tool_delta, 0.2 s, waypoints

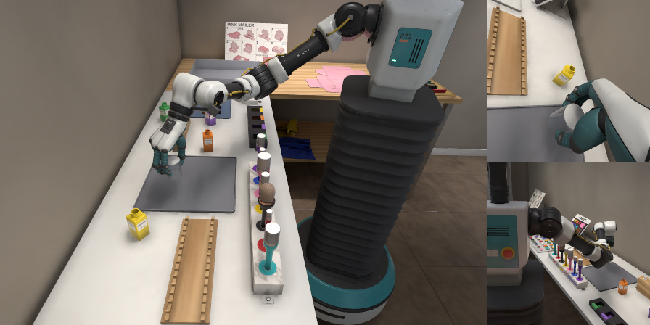R -183 492 678, 0 100 5, -56 4 -83, 36, tips 15 21 124, 24 71 125, 6 72 125, -10 42 56, -22 40 52. Base. Camera 620, 2 57 82, 100 -3 0

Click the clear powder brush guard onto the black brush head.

R552501475500500498485t501514497i499491498m500493498r500502499l500501499 B500500500
